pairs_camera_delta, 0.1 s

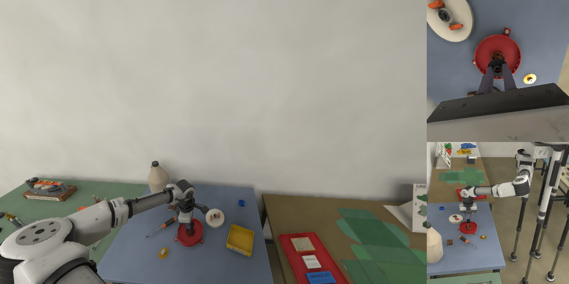R -114 384 671, 0 87 49, -6 49 -87, 20. Base. Camera 747, 0 -87 -49

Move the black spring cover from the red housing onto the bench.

position x=+1 y=-26 z=-1 rotation rx=-0.2 ry=+0.0 rz=+0.0 grip=-20 | base forward=+0 left=+0 turn_left=+0.0
